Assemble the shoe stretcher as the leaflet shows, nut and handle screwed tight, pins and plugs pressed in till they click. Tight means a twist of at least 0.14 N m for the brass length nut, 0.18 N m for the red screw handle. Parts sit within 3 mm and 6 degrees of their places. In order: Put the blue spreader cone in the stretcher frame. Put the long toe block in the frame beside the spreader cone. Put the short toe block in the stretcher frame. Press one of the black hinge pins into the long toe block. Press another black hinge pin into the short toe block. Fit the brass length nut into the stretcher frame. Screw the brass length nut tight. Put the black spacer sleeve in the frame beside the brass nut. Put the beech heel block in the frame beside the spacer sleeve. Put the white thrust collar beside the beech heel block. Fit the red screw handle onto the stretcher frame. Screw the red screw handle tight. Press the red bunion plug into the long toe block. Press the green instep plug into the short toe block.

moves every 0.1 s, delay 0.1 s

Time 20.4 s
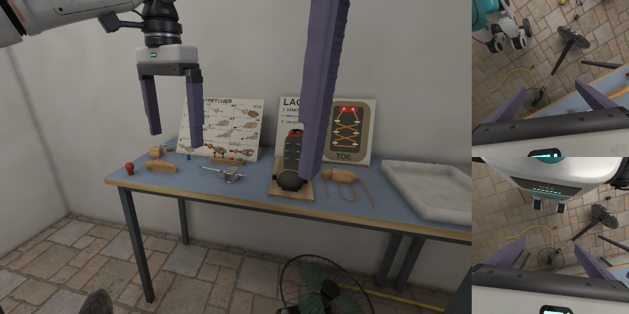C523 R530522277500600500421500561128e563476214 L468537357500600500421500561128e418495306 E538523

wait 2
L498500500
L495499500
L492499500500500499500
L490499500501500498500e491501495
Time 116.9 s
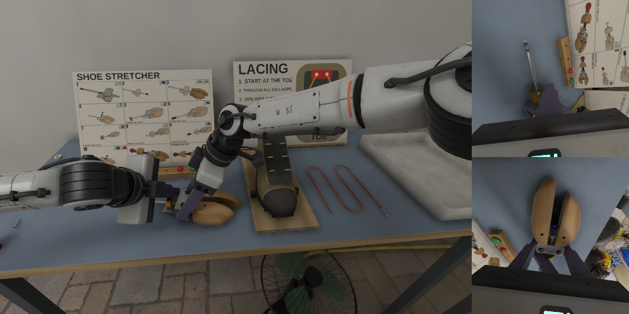C536 R468603339450587503495500400068e554517291 L460601349519572567504431573000e379543274 E504536

L497493489
hold
hold
L499498502
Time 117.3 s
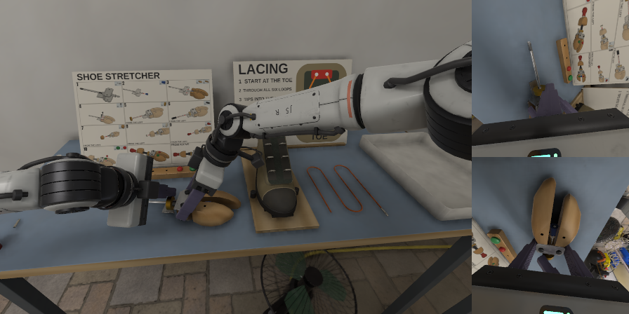C536 R468603339450587502496500400068e554517291 L459598345519572567504431573000e378541271 E504536

L499496506
L501502513
L503511516
L503514515
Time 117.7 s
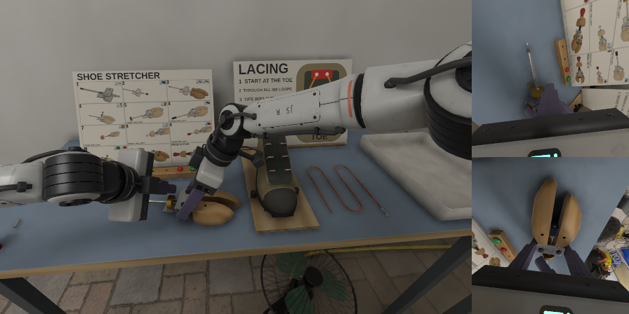C536 R469603340450587503495500400068e554517291 L459598348519572567504432573000e379541273 E504536

L502512510
L501510503
L500506495
L499499489
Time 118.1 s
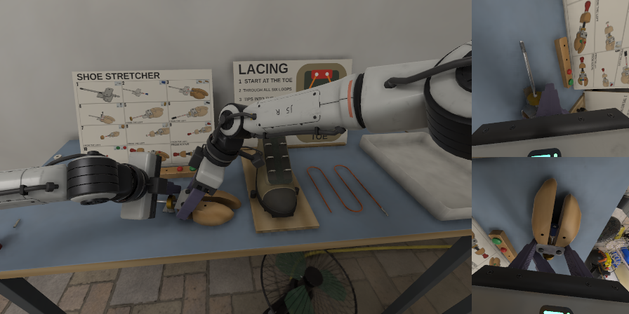C536 R469603340450587503495500400068e554517291 L460603353519572567504432573000e381543275 E504536

L497494484
L497489483
L497488485
L498490493
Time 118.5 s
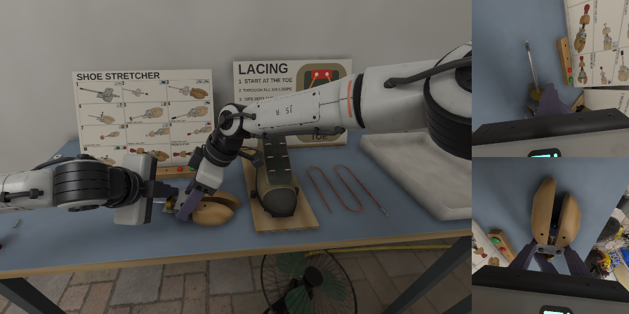C536 R468603339450587503496500400068e554517291 L460600348519572567504431573000e379543273 E504536

Re501500500 L499494502e500493500
L501502511
L502511516
L502514515
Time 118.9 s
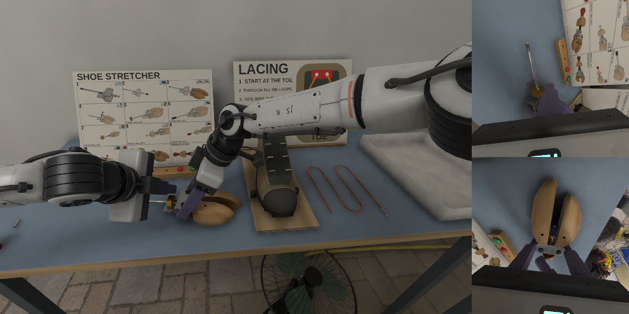C536 R469603340450587503495500400068e554517291 L460598348519572567504432573000e379541273 E504536

L502512511
L501510503
L500507495
L499498489
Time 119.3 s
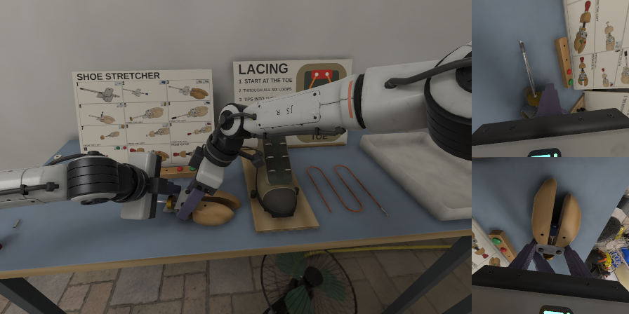C536 R469603340450587503495500400068e554517291 L460603353519572566504432573000e381543275 E504536

L497493484
L497488484
L497488484
L498489493
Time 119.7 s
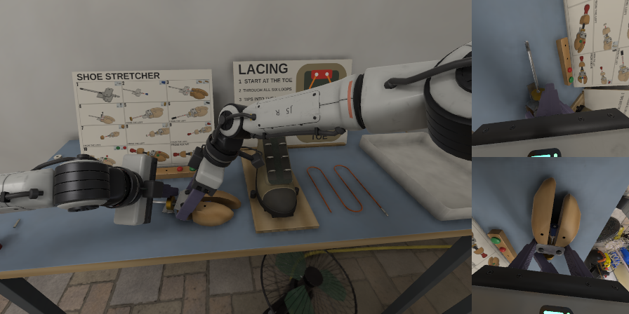C536 R468603339450587503495500400068e554517291 L460600348519572567504431573000e379542273 E504536

L499494502
L501502512
L503511516
L502514515
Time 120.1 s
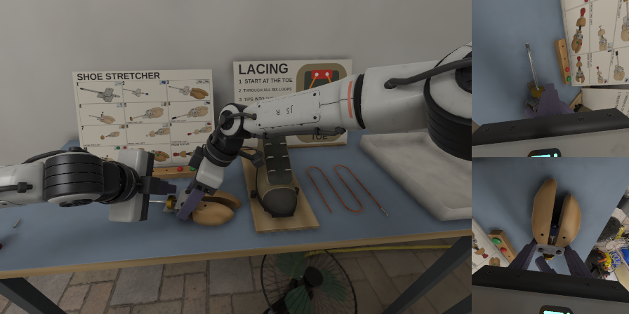C536 R469603340450587503495500400068e554517291 L460598348519572567504432573000e379541273 E504536

L502513511
L501510503
L500506495
L498498489
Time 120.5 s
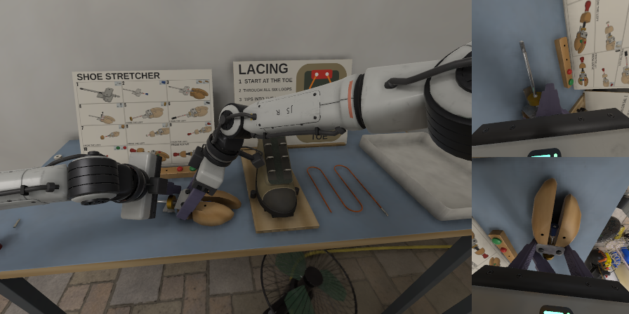C536 R469603340450587503495500400068e554517291 L460603353519572566504432573000e381544275 E504536

L497493484e494493493
L497488484
L498488484
L498490493
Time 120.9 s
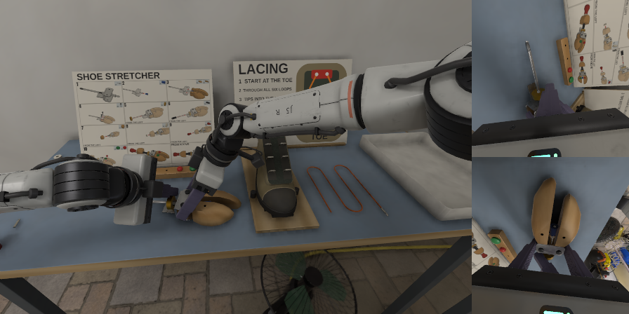C536 R468603339450587502496500400068e554517291 L460600347519572567504431573000e379542273 E504536

L499494502
L501502511
L503511516
L503514515
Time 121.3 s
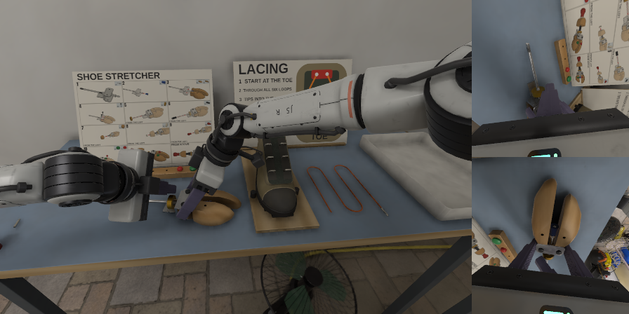C536 R469603340450587503495500400068e554517291 L459598348519572567504432573000e379541273 E504536

L502512511
L500510503
L500506495
L499498490
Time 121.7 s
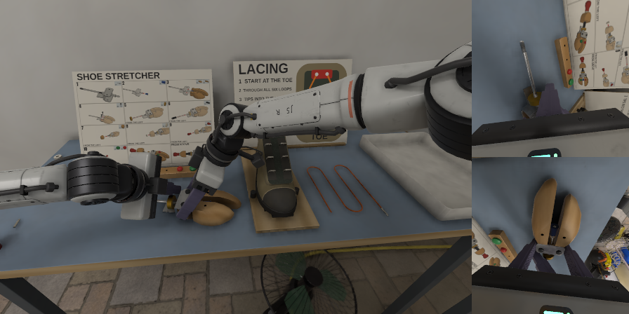C536 R469603340450587503495500400068e554517291 L460603352519572566504432573000e381543275 E504536

L498493484
L497488483
L498487483
L499492489
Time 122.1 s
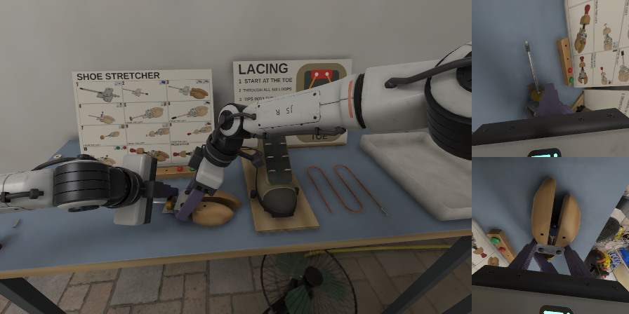C536 R468603339450587502496500400068e554517291 L460600348518572567504432573000e379542273 E504536

hold
hold
L500497501
L500495505
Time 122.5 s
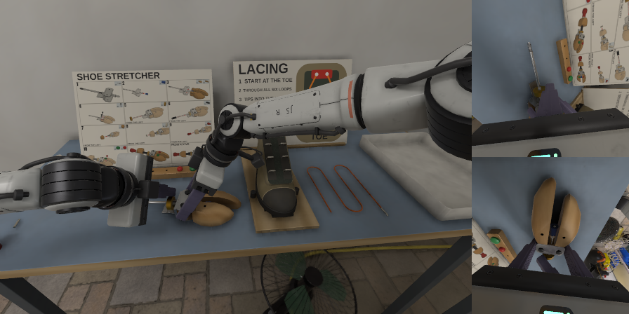C536 R468603339450587502496500400068e554517291 L459598346518572567503431573000e378542272 E504536

L501502512
L503512516
L503515515
L502512511
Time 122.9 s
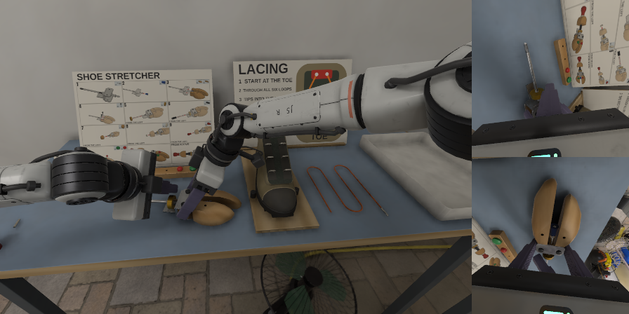C536 R469603340450587503495500400068e554517291 L460599350519572566504432573000e379542274 E504536

L500509503
L500506495
L499498489e495496495
L498493484
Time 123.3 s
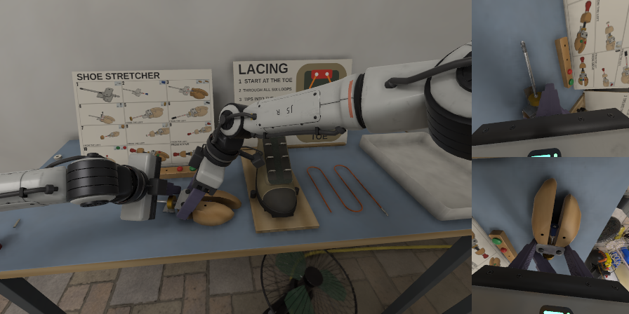C536 R469603340450587503495500400068e554517291 L460603352519572567504431573000e380544275 E504536

L497488484
L498488484
L499493489
hold
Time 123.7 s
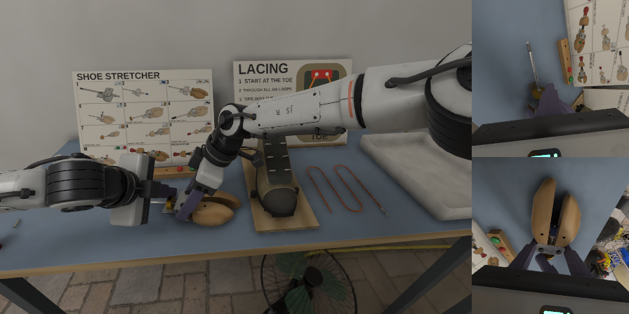C536 R468603339450587502496500400068e554517291 L459599346518572567504431573000e378541272 E504536

L500500497
hold
L500498498
L500488502
L499479506
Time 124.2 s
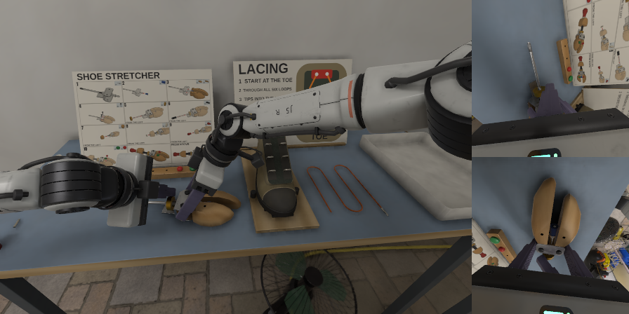C536 R468603339450587502496500400068e554517291 L459598345518572567503431573000e378541271 E504536

L499483506
hold
hold
L500500501
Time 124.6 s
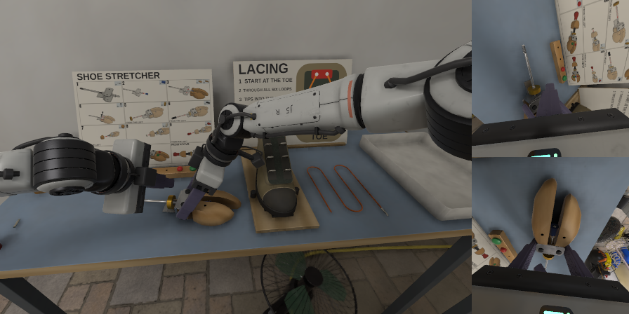C536 R469603340450587503495500400068e554517291 L459592347519572566504432573000e378539272 E504536

L500501500498500500540
L499504494489500501540
L499506487479500501540
L500507483472500502540
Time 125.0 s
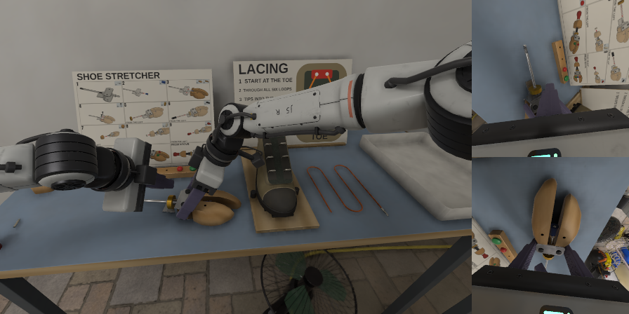C536 R469603340450587503495500400068e554517291 L459593346518577561504437578000e379538273 E504536

L500508483469500502540
L501508490467500502524e527490527
L501508497467500502500e536492532
L502508500470500502500
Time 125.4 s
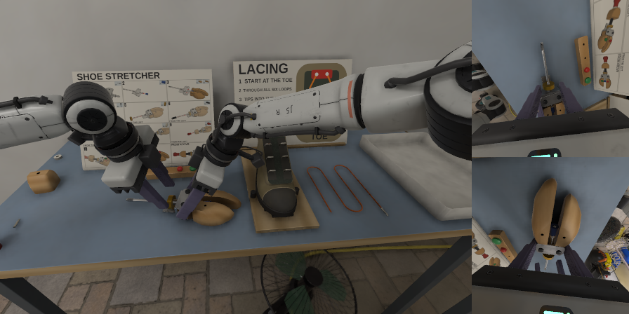C536 R469603340450587503495500400068e554517291 L458596340516596521505478597047e387534282 E504536

L502509501475500501500
L503514500485500501500
L503518500
L501513500
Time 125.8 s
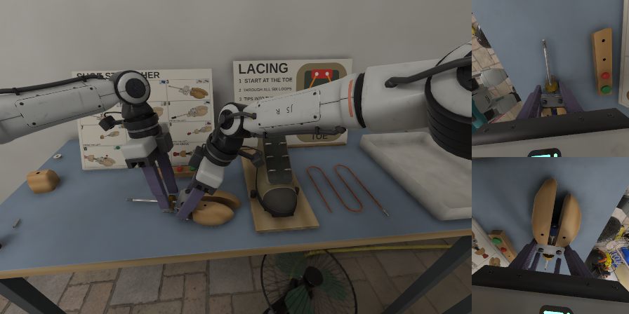C536 R469603340450587503495500400068e554517291 L460600340514598484506515599047e402535293 E504536

L500505500501499500500
hold
hold
L500500501500500500460
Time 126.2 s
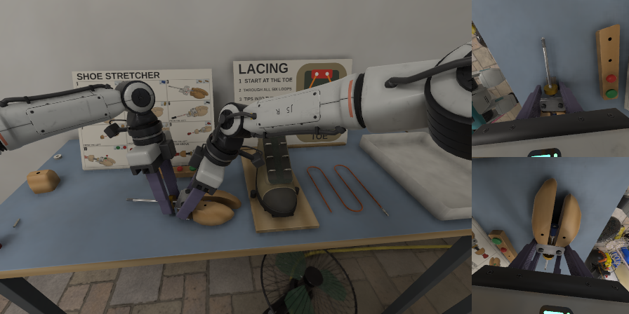C536 R469603340450587503495500400068e554517291 L460604340514598484505515599047e402536293 E504536

L499500501500500500460
L500500500500500500460
hold
hold
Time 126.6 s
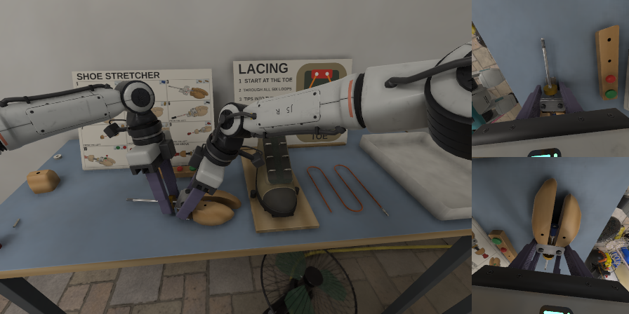C536 R469603340450587503495500400068e554517291 L460604340514598484505515599047e402536293 E504536

L500500500500500500467
hold
hold
L500500500503500500500
